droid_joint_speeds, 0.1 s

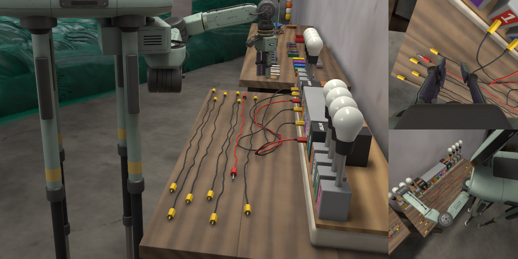R joints -78 102 75 97 -102 -100 -31, 684 239 141, 7 1 -100, 16 -99 0, 33. Torso joints 592. Base. Camera -55 -1389 588, 25 90 -37, 97 -26 2

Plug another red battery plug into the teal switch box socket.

[-0.19, -0.01, 0.11, 0.04, 0.01, 0.04, -0.48, 0.72, -0.006, 0.000, 0.000, 0.00]
